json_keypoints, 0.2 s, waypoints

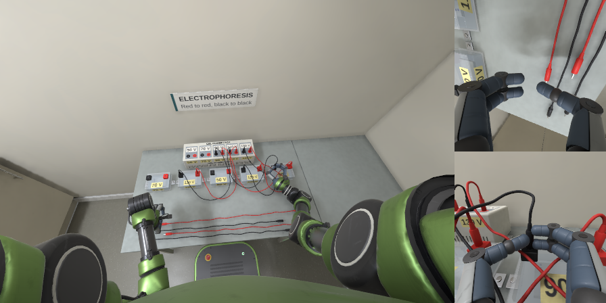R 552 -325 907, 100 9 4, 9 -99 7, 2, tips 0 -10 126, 12 10 131, -12 9 130. L 322 303 891, 32 0 -95, -95 -1 -32, 18, tips 0 18 129, 12 -17 131, -12 -17 131. Base. Camera 97 -4 1777, 55 -5 -83, -9 -100 0
{"right": {"points": [432.8, -336.0, 902.0, 551.2, -314.2, 906.2, 553.2, -336.3, 907.8], "thumb": [0.0, -9.7, 125.6], "index": [11.5, 10.1, 130.9], "middle": [-11.5, 9.3, 129.7]}, "left": {"points": [282.8, 302.7, 1004.1, 303.7, 302.4, 884.5, 339.3, 302.9, 896.6], "thumb": [0.0, 17.9, 129.5], "index": [11.5, -16.8, 130.9], "middle": [-11.5, -16.8, 130.7]}, "base": [0.0, 0.0, 0.000]}

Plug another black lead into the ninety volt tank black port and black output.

{"right": {"points": [433.1, -335.8, 900.3, 551.7, -315.2, 904.0, 553.4, -335.1, 905.4], "thumb": [0.0, -6.2, 124.2], "index": [11.5, 5.6, 126.9], "middle": [-11.5, 5.8, 126.7]}, "left": {"points": [284.6, 301.4, 1004.4, 305.2, 301.3, 884.7, 341.0, 301.8, 896.8], "thumb": [0.0, 17.3, 129.1], "index": [11.5, -17.0, 131.0], "middle": [-11.5, -16.7, 130.8]}}
